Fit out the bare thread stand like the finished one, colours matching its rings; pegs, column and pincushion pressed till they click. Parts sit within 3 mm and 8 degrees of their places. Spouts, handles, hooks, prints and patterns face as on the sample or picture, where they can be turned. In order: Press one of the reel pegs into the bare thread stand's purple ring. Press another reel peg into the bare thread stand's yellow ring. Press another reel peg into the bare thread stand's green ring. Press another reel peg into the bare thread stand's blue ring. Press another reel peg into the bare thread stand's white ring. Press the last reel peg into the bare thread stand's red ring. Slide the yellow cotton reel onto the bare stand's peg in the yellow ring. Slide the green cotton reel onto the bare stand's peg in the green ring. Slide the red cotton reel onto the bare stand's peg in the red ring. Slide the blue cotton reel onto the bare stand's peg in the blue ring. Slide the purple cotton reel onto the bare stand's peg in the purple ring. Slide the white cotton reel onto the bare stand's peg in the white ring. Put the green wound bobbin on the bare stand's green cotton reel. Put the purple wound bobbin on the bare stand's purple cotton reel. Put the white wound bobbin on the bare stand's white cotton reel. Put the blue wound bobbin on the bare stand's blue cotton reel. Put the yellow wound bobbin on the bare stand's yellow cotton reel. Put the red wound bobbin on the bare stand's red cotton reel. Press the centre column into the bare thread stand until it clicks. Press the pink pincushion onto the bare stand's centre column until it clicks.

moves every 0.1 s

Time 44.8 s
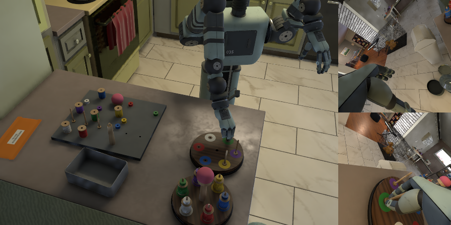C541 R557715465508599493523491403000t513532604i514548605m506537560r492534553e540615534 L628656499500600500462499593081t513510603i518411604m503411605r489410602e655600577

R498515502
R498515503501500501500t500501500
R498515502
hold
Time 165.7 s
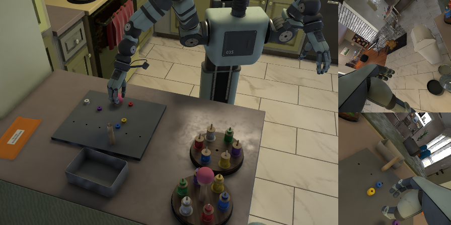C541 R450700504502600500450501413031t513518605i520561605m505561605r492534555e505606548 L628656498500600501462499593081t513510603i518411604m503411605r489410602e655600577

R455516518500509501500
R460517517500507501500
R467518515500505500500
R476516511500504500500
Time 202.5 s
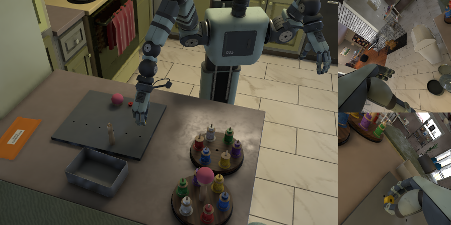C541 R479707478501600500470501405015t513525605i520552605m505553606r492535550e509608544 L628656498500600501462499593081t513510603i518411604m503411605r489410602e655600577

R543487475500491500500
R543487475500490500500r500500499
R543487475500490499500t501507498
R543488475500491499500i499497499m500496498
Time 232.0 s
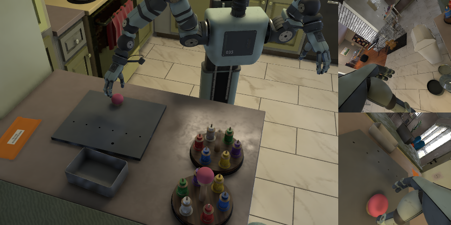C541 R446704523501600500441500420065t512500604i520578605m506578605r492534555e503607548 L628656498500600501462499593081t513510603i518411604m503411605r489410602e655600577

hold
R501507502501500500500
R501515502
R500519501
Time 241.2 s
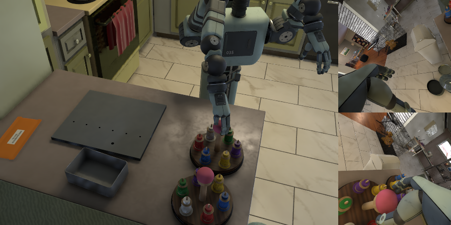C541 R545685452499600503516503401066t513500604i520578605m505578605r492534555e543611541 L628656498500600501462499593081t513510603i518411604m503411605r489410602e655600578

R499467507
R498461513
R496463523
R495469532
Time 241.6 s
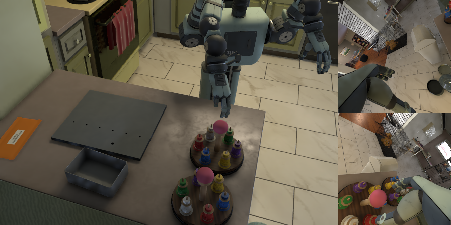C541 R544670460499600503516503401066t513499604i520579605m505578605r492534555e541605550 L628656498500600501462499593081t513510603i518411604m503411605r489410602e655600578

R496477534
R496486530
R497492525
R497497520
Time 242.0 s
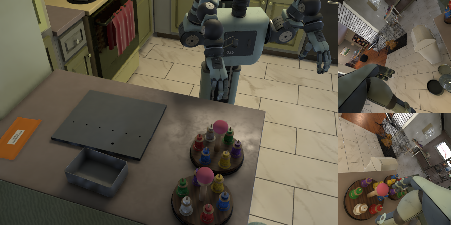C541 R542664472499600503516503401066t513499604i520579605m505578605r492534555e542600563 L628656498500600501462499593081t513510603i518411604m503411605r489410602e655600577

R498500513500500499500e506498508
R499502508e509501502
R499502505
hold
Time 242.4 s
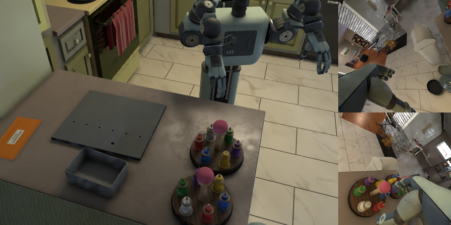C541 R542665475499600503516503401066t513499604i520579605m505578605r492534555e545599566 L628656498500600501462499593081t513510603i518411604m503411605r489410602e655600577

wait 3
R500500501
R499501501
hold
hold
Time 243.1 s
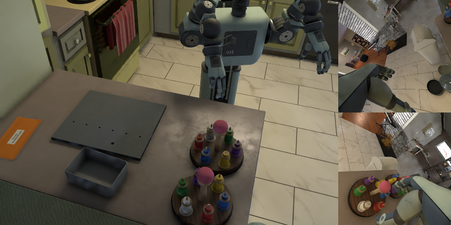C541 R542665475499600503516503401066t513499604i520579605m505578605r492534555e545599565 L628656498500600501462499593081t513510603i518411604m503411605r489410602e655600577

hold
hold
hold
hold
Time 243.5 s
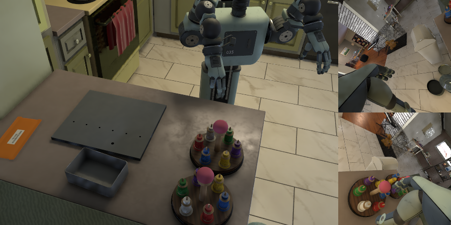C541 R541665475499600503516503401066t513499604i520579605m505578605r492534555e545599565 L628656498500600501462499593081t513510603i518411604m503411605r489410602e655600577

hold
hold
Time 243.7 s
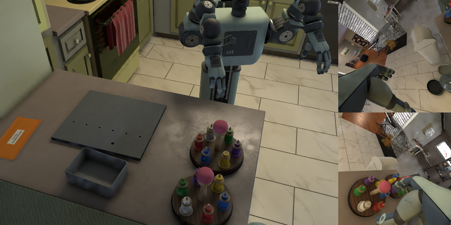C541 R542665475499600503516503401066t513499604i520579605m505578605r492534555e545599565 L628656498500600501462499593081t513510603i518411604m503411605r489410602e655600577

hold
hold
hold
hold
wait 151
done
